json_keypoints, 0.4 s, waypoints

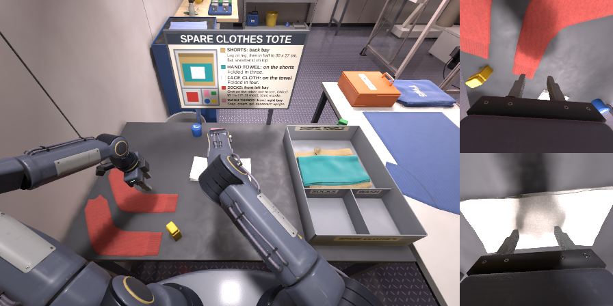R 629 41 31, 17 -1 -99, 5 100 -1, 74. L 476 313 130, 9 -16 -98, 96 26 4, 45. Base. Head 0 49. Camera 52 2 784, 66 0 -75, 0 -100 0
{"right": {"points": [608.9, 42.7, 149.1, 627.1, -6.1, 31.2, 631.8, 88.2, 30.6]}, "left": {"points": [465.9, 331.8, 248.4, 507.4, 321.6, 131.7, 445.1, 304.7, 128.9]}, "base": [0.0, 0.0, 0.000], "head": [0.001, 0.850]}

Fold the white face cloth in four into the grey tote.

{"right": {"points": [610.5, 42.3, 133.1, 628.9, -6.4, 15.1, 633.6, 87.9, 14.7]}, "left": {"points": [465.2, 331.8, 248.7, 506.8, 321.6, 132.0, 444.5, 304.7, 129.2]}, "head": [0.002, 0.848]}
